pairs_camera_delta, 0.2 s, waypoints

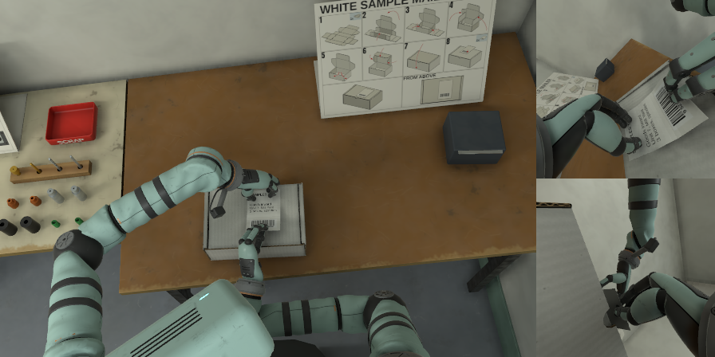R -15 113 1147, 40 -62 68, -26 -79 -56, 0, tips 13 34 104, 18 44 105, 3 42 105. L -15 38 1197, 10 42 90, -95 30 -3, 26, tips 13 -19 104, 17 -59 105, 4 -59 105. Base. Camera 1189, -9 -43 -90

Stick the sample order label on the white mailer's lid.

R: position x=+0 y=+0 z=-2 thumb thumb_x=+0 thumb_y=-2 thumb_z=+0 index index_x=+0 index_y=+1 index_z=+0 middle middle_x=+0 middle_y=+2 middle_z=+0 | L: position x=+0 y=+2 z=+4 rotation rx=+0.0 ry=+0.1 rz=+0.0 grip=-1 thumb thumb_x=+0 thumb_y=-1 thumb_z=+0 index index_x=+0 index_y=+0 index_z=+0 middle middle_x=+0 middle_y=+0 middle_z=+0 | base forward=+0 left=+0 turn_left=+0.0
